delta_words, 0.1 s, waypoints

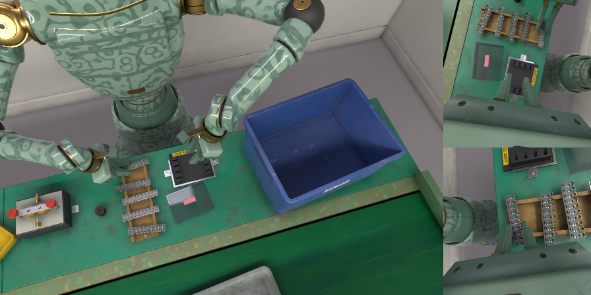R -290 908 358, 46 87 19, 37 1 -93, 21. L -70 791 353, -42 90 -12, -27 -1 96, 24. Base. Camera 930, 1 90 43, 100 -2 0

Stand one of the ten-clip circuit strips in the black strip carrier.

R right 5 up 19 near 1 close 6 L left 2 down 1 tipaway 3 ccw 3 tipleft 2 B500501500
